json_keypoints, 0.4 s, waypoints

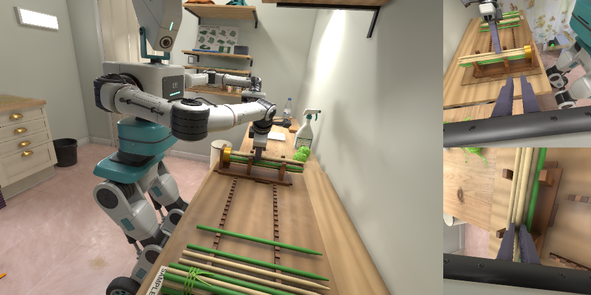R 513 24 112, 3 50 -86, 0 -86 -50, 11. L 441 282 217, -2 -82 -58, -100 3 0, 16. Base. Camera 495 -810 467, -16 91 -38, 98 20 8
{"right": {"points": [510.4, -36.4, 215.5, 513.4, 37.5, 119.8, 513.4, 10.7, 104.1]}, "left": {"points": [443.4, 380.3, 286.4, 422.8, 282.7, 217.3, 458.8, 281.8, 217.2]}, "base": [0.0, 0.0, 0.000]}

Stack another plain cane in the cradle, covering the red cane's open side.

{"right": {"points": [510.4, -36.3, 215.6, 513.3, 43.9, 123.5, 513.3, 4.1, 100.3]}, "left": {"points": [443.4, 380.2, 286.5, 422.8, 282.6, 217.3, 458.8, 281.7, 217.2]}, "base": [0.0, 0.1, 0.000]}
